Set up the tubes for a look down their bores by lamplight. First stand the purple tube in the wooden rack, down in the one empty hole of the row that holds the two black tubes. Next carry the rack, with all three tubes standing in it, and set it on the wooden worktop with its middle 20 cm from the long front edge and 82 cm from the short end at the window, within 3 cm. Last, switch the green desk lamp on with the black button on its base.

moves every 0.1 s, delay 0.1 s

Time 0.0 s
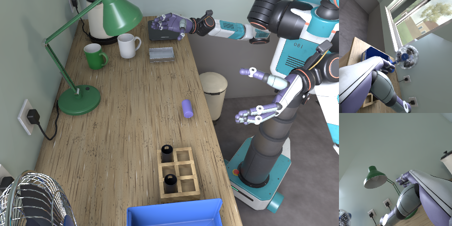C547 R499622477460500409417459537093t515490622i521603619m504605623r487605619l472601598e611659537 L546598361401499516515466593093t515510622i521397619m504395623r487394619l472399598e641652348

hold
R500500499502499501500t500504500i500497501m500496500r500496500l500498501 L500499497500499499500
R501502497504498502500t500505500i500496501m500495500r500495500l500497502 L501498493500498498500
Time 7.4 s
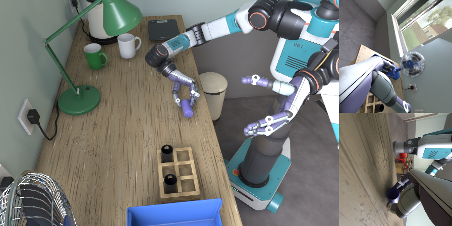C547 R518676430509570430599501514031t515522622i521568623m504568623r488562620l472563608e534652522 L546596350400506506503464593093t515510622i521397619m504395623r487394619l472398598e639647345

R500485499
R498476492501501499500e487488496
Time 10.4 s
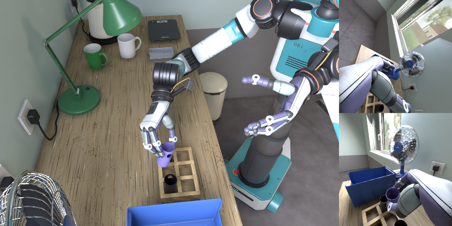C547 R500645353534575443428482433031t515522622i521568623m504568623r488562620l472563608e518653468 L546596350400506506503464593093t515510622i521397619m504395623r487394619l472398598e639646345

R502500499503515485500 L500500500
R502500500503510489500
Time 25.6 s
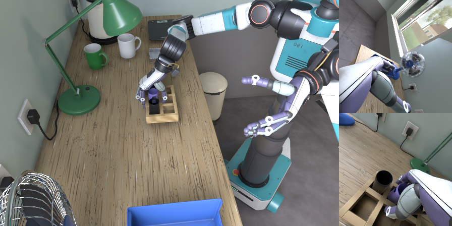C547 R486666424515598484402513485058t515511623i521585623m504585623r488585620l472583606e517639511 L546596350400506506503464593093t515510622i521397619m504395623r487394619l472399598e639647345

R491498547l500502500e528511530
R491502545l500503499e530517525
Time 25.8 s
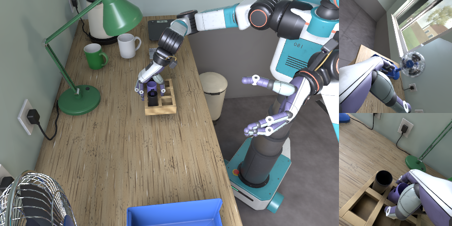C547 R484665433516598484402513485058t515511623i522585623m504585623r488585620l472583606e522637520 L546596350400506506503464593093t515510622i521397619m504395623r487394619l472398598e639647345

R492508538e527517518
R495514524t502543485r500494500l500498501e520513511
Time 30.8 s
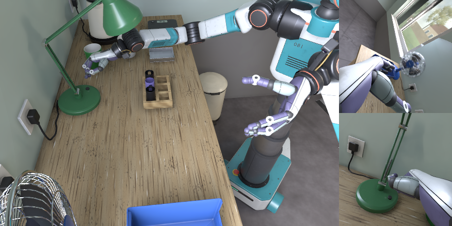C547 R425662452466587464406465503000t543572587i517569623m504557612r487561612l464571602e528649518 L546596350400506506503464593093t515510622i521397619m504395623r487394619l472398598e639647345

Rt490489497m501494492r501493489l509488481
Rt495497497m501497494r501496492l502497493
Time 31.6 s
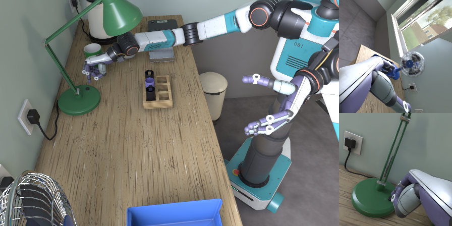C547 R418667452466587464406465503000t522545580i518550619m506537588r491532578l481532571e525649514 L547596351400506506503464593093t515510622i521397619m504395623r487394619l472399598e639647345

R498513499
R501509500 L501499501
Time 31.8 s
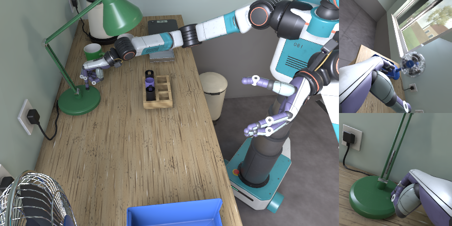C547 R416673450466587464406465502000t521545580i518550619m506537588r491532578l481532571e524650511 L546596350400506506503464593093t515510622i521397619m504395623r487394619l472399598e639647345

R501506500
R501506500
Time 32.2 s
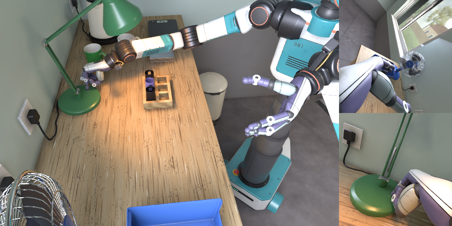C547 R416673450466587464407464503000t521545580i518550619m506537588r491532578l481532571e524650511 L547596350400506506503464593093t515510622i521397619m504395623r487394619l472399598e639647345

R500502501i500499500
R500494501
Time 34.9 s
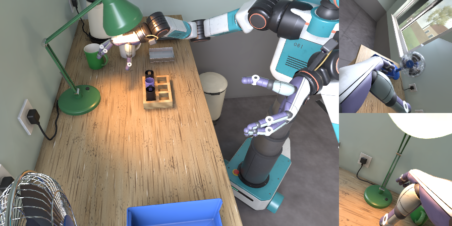C547 R447642453458586470411455498093t515490622i521603619m504605623r488605620l472600599e535650526 L546596350400506506503464593093t515510622i521397619m504395623r487394619l472399598e639647345

hold
L500500500
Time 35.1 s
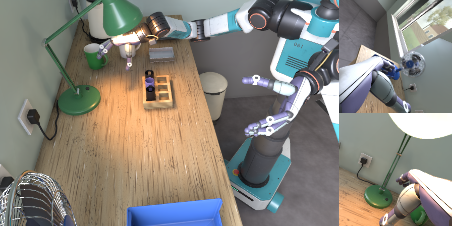C547 R447642452458585470411455498093t515489622i521603619m504605623r488606620l472601599e535650526 L547596350400506505503464593093t515510622i521397619m504395623r487394619l472399598e639647345

hold
Rl501499501
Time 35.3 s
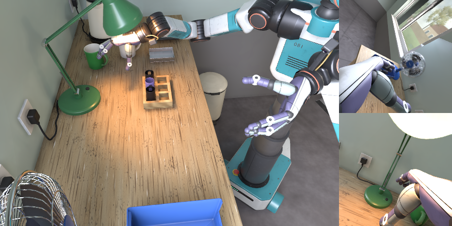C547 R447642453458586470411455498093t515489622i521603619m504605623r488606620l472601598e535650526 L546596350400506506503464593093t515510622i521397619m504395623r487394619l472399598e639647345

hold
Rl500499501 L500500500
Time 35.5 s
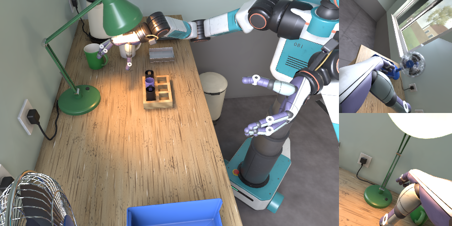C547 R447642453457585470411455498093t515489622i521603619m504605623r488606620l472601599e535650526 L547596350400506506503464593093t515510622i521397619m504395623r487394619l472399598e639647345

Rl500501500
R501499499
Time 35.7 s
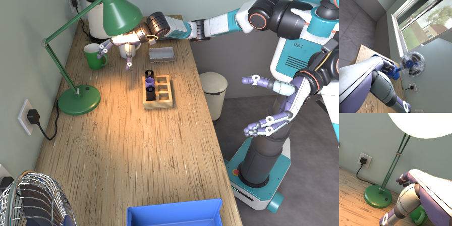C547 R447642453458586470411455498093t515489622i521603619m504605623r488606620l472600599e535650526 L546596350400506506503464593093t515510622i521397619m504395623r487394619l472399598e639647345

hold
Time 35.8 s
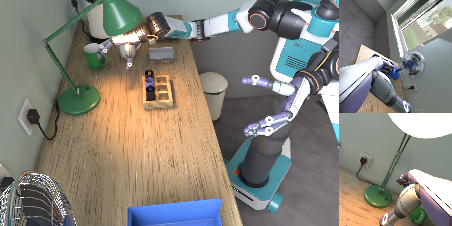C547 R447642453458586470411455498093t515489622i521603619m504605623r488606620l472601599e535650526 L546596350400506506503464593093t515510622i521397619m504395623r487394619l472399598e639647345

hold
hold
hold
hold
hold
hold
hold
L502499501
L501499500
R500500499
R500500500
hold
hold
L500500500
hold
hold
hold
hold
hold
hold
hold
hold
hold
hold
hold
hold
hold
hold
hold
hold
hold
hold
hold
hold
R501499501
R500500501
hold
R500499501
hold
hold
hold
hold
hold
hold
hold
hold
hold
hold
hold
hold
hold
R501499500 L502499501
hold
R500500498
hold
L501499500
R500500500
R500500500
R501499501
hold
hold
hold
hold
hold
hold
hold
hold
hold
hold
hold
hold
hold
hold
hold
hold
hold
hold
hold
hold
hold
hold
hold
hold
hold
hold
R500500501
hold
hold
hold
hold
hold
hold
hold
hold
hold
hold
R501498501
hold
hold
hold
hold
hold
R500500499
R501500500
hold
hold
hold
R500500500
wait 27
R500499501
done
